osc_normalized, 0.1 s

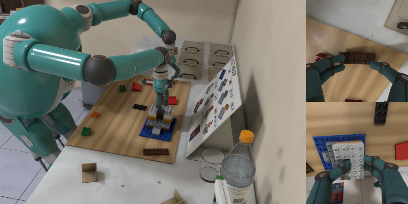R 555 -23 79, 8 4 -100, 1 100 4, 25, tips 0 -21 144, 12 21 145, -12 21 145. L 501 334 30, 0 1 -100, 95 32 0, 53, tips 0 36 133, 12 -35 134, -12 -35 134. Base. Camera 738 -1040 739, -18 83 -52, 97 24 4

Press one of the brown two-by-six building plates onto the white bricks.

[0.000, 0.000, 0.000, 0.000, 0.000, 0.000, 0.84, 0.000, 0.000, 0.000, 0.000, 0.000, 0.000, 0.000, 0.000, 0.000, 0.001, 0.000, -0.022, 0.000, 0.000, 0.000, 0.16, 0.000, 0.000, 0.000, 0.000, 0.000, 0.000, 0.000, 0.000, 0.000, 0.000, 0.000, 0.000]
